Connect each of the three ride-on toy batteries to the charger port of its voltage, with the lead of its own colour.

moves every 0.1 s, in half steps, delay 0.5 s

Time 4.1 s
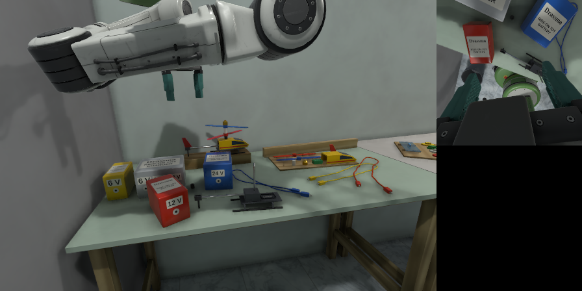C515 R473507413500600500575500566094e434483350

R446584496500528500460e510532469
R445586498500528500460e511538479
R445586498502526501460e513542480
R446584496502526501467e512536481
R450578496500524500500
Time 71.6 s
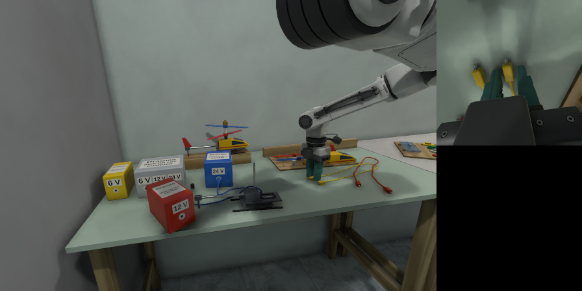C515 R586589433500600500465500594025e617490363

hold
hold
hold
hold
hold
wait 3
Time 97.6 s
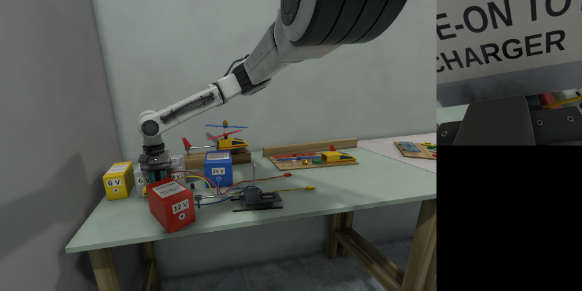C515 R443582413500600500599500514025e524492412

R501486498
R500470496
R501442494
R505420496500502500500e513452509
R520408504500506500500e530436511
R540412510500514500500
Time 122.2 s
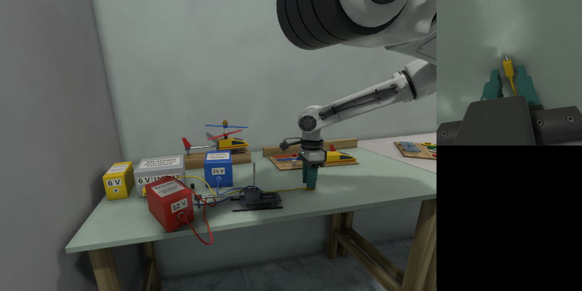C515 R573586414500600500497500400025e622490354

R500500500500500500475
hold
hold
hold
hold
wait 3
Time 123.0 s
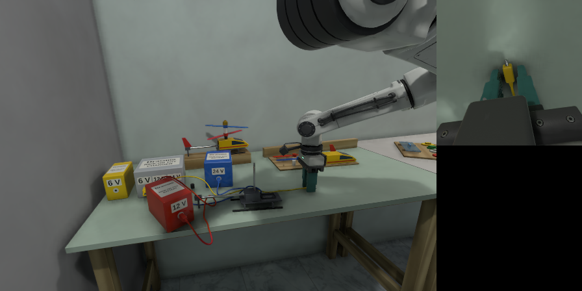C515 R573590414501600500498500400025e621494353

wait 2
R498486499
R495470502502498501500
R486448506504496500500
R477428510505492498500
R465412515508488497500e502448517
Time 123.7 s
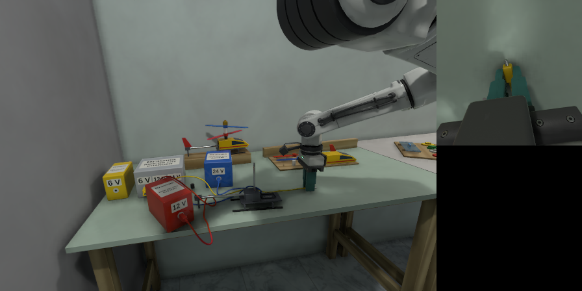C515 R573590414501600500498500400012e621494353

R459404517511486497500e500438522
R457400518511486497500
R457400518510486498500
R457400518510488498500
R455402517510488498500e490436524
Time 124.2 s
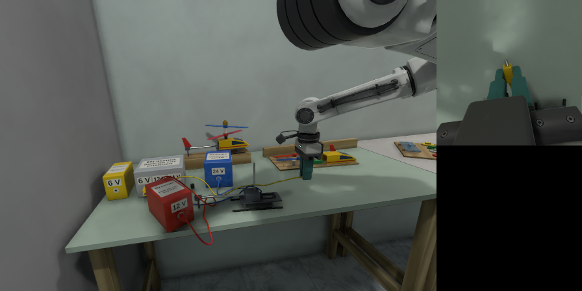C515 R569577415501600504502504400012e622489353

R450404517510486498500
R442408515509484500500
R430416508509484500500
R418426505507482499500e465454549
R408442499504480500500e456458558
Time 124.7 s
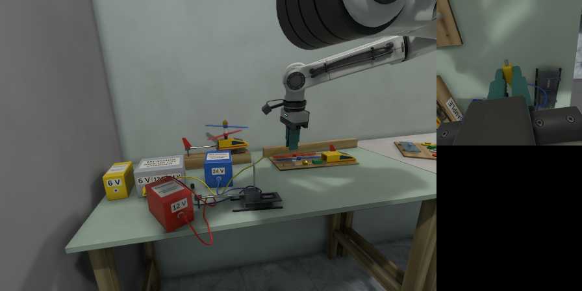C515 R558550420503599514515514402012e621473359

R402454493502480501500e450470564
R397470486497480501500e442480571
R394486482496480500500e432488577
R391498479496480500500e425496578
R392506477496482500500e420502575
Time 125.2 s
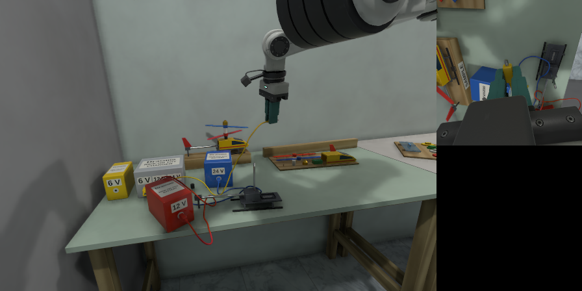C515 R539528423501598522530521407012e615459368

R393512475496482500500e413506571
R393512475494480499500e408508567
R393510475494480499500e407512561
R393510475496482500500e397510554
R394512474496482500500e396512547
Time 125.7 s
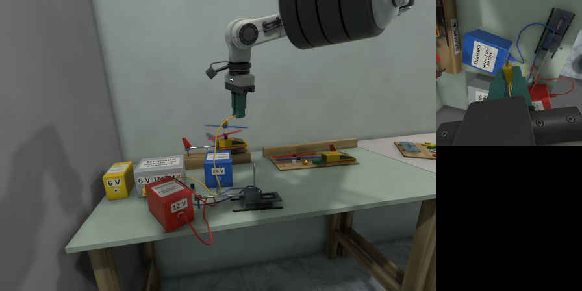C515 R511523419497598519546518413012e599454388

R394512474494482499500e395512540
R393512475494482499500e390514533
R393510475494480499500e388514524
R393512475494480499500e391514517
R395516476496480498500
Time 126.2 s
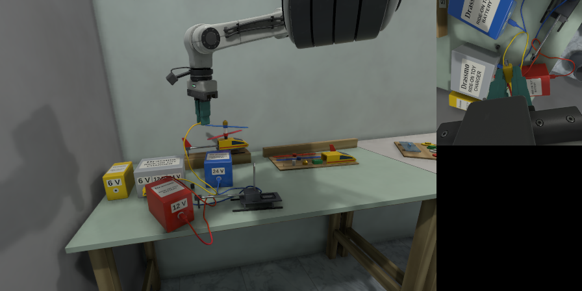C515 R483526412495599514561514422012e573455405

R396524479496476498500
R399534481496470498500
R407548487496464498500
R413560493496458498500e407538487
R423574500497454496500
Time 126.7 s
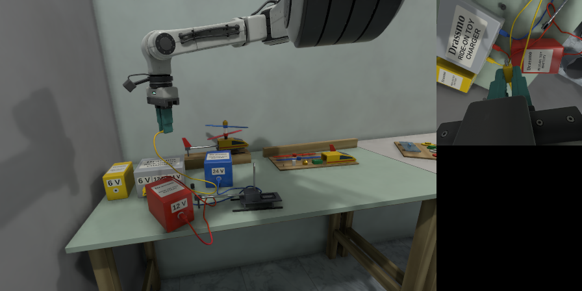C515 R454530406496600507574508433012e544459414

R435584504499450497500
R451594511499446497500
R462598516500446500500e457556482
R473592517500450500500e466550482
R481578515500456500500e468544483
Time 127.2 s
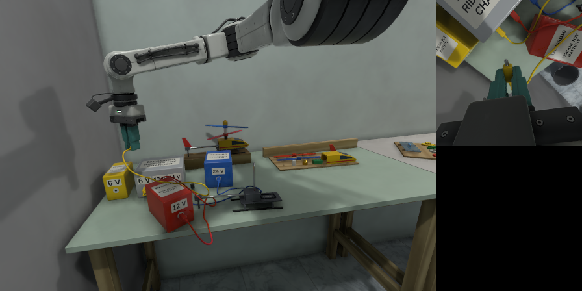C515 R429542402498600502591503460012e517468413

R487554511500470500500
R494532508502482501500
R495514504502492501500
hold
hold
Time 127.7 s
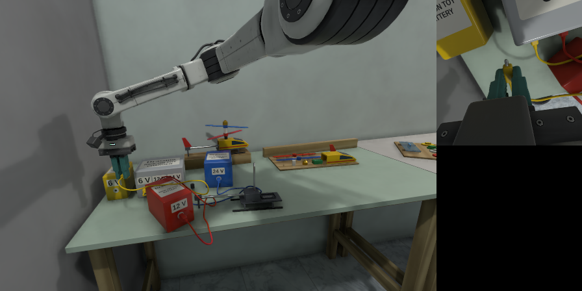C515 R417567405500600500600500505012e501483408

R503498499
R500500500
R492506498
R481516497
R466528496
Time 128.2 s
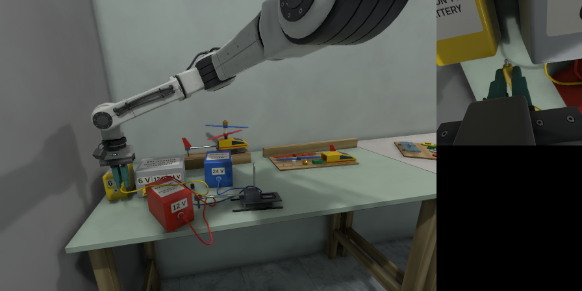C515 R415573406499600501598500517012e498488406

R457534495
R462530498
R474520502
R485510508
R488504510
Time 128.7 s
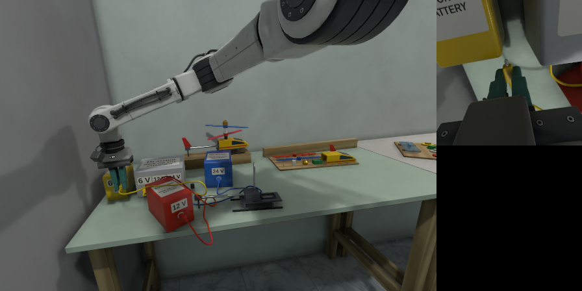C515 R413576406500600501599500517012e496489405

R493500512
R498500508
R499500506
R499498506
R498498508
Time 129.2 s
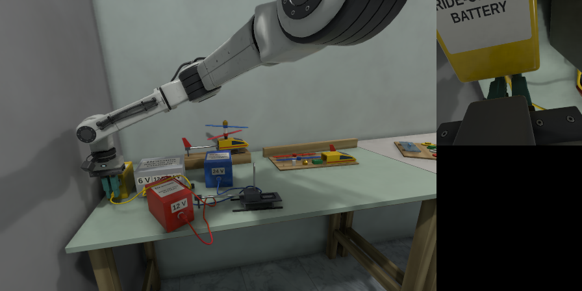C515 R405582407500600501599500517012e487494398

R498498512
R499498511
hold
hold
R501500503
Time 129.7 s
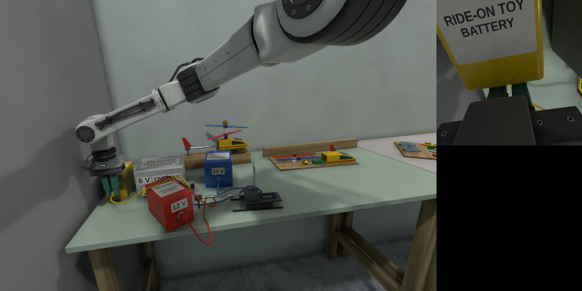C515 R404582409499600500599500517012e486495397

R500500500502500501510e499492502
R500500500500500500509
hold
hold
R500500500
hold
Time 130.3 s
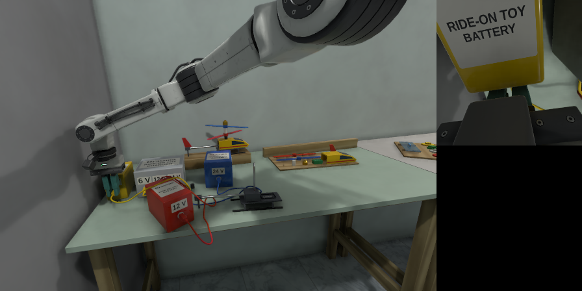C515 R404582409499600500599500517012e485495397

R501502498
R501518498496500498500
R500532500492500498500
R500530500492500498500
R503518499
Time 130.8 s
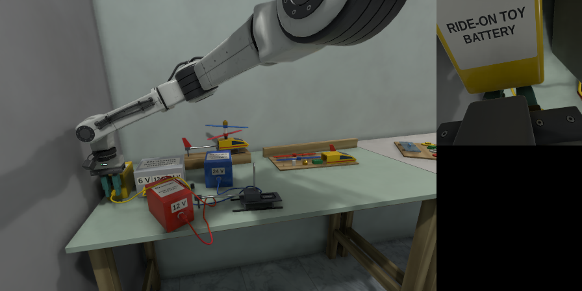C515 R404582409500600500599500517021e485494397

hold
R500502500
hold
R500502500500500500479
hold
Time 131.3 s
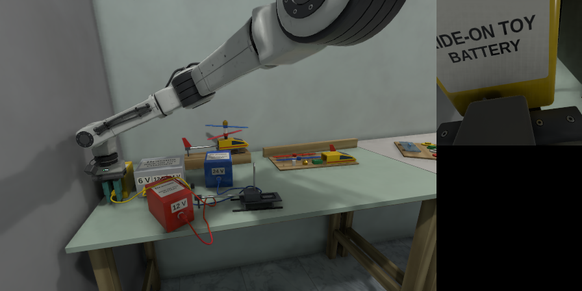C515 R404588409501600496599500517021e483498394

hold
hold
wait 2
R501500498496498500500
R500500496492498498500
R503506495489500499500
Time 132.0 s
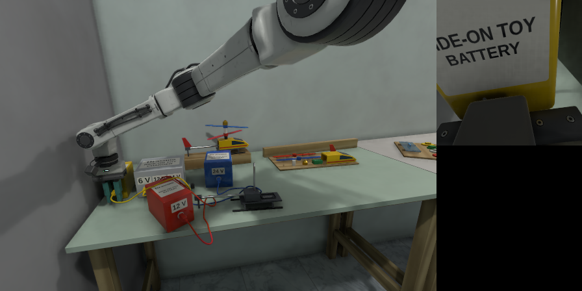C515 R404588409501600496599500517017e483499394

R504518493491500500500
R506524497496500500500
R504526502502500501500
R503528506506500501500
R503526508508500502500
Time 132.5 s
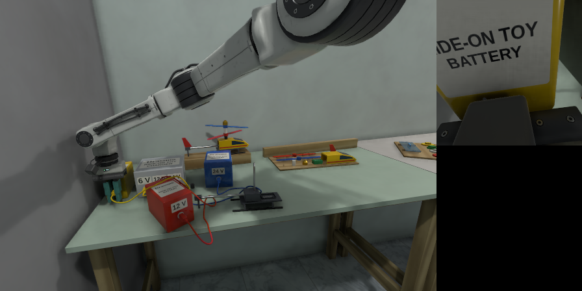C515 R404588409501600493598500518016e482499394

R504526505506500501500
hold
R504524500
hold
hold
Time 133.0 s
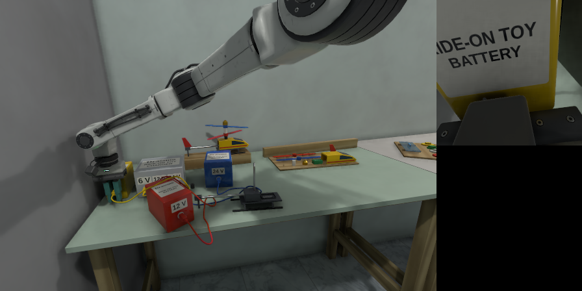C515 R404588410500600498598500517016e482499394

R503514499498500499500e499500497
R501504498e498494499
R502502496491500500500
R503502495483500498500
R504512493484500496500
R504522493489500499500
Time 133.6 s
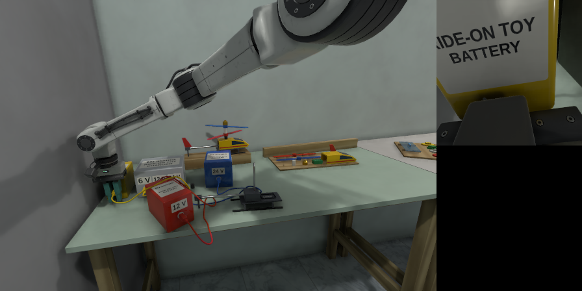C515 R404588411500600502598500517016e483499394

R505526496496498500500
R504528500500498500500
R504528502504500502500
R504528500505500503500
hold
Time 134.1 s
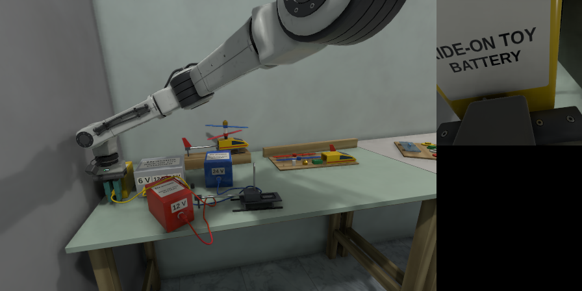C515 R404588410501600495599500517016e482499393

R505526498
hold
hold
R504512497497500501500
R500502496
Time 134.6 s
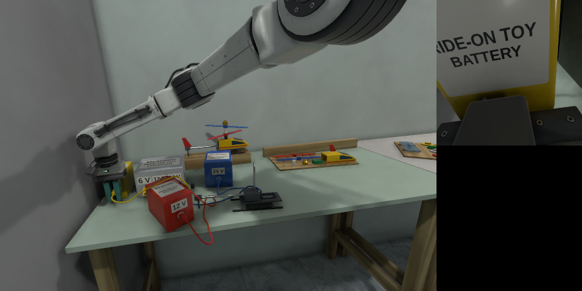C515 R404588411500600501598500518016e482499394

R500500496498500499500
hold
hold
hold
R501500498
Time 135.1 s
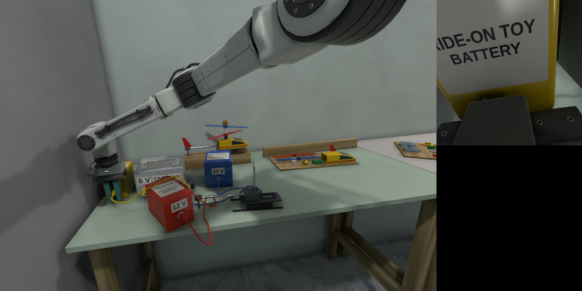C515 R404588411500600501598500518016e483498394

R500500500500500500510
R500500500500500500509
hold
hold
hold
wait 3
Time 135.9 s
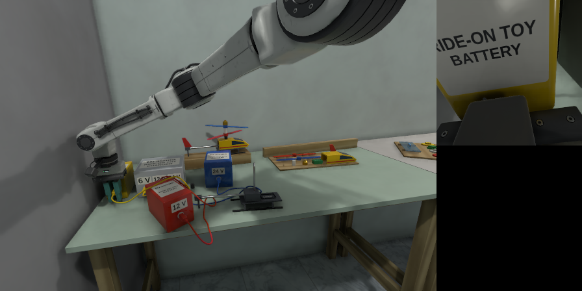C515 R404588411500600501598500518019e483498394

hold
hold
R502500501
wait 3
R500490500
R501476498e506480510
R502452496e509466518
R502432496e516456522
R504414493e523448526
R507406490500500500540e524444526
R521404486500500500540e532442530
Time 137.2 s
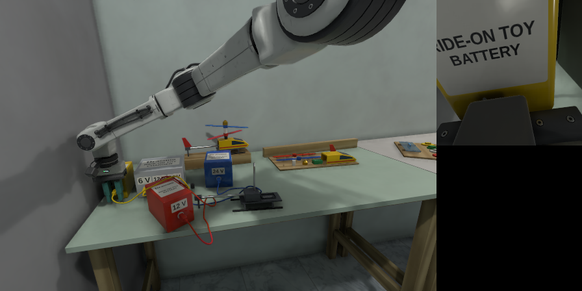C515 R404587411500600501598500518025e483498394

R535408485498500499540e544442532
R552418482498500499540e557446534
R561426478500500500540e564448534
R560436477500500500540
R553446481498500499540
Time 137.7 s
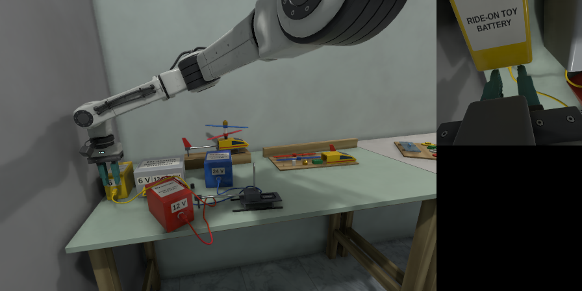C515 R405569410499600501598500518025e487486401

R538462488
R524476492
hold
R503496499
hold
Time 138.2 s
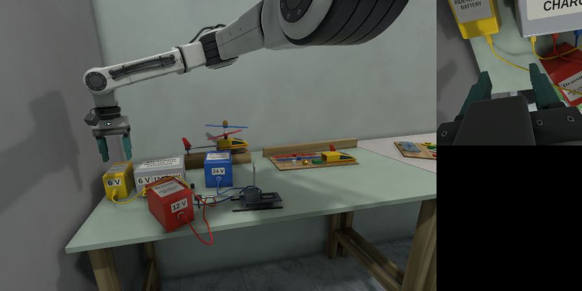C515 R418548404499600502598501518063e502472409

hold
hold
hold
hold
hold
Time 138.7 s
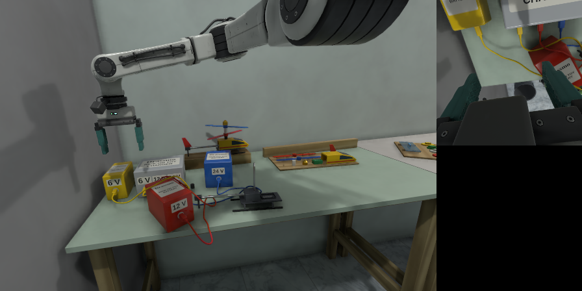C515 R423542403499600501598500518094e508468411

hold
hold
hold
hold
hold
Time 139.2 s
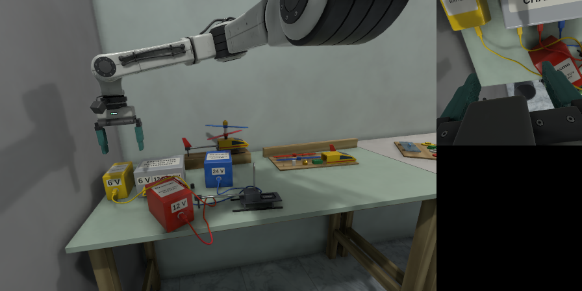C515 R423542403500600501598500518094e508468411

hold
hold
hold
hold
hold
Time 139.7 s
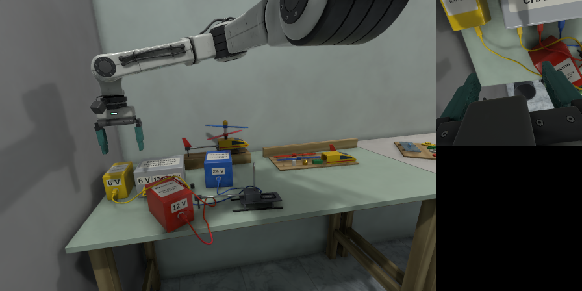C515 R423542403500600501598500518094e508468411

done
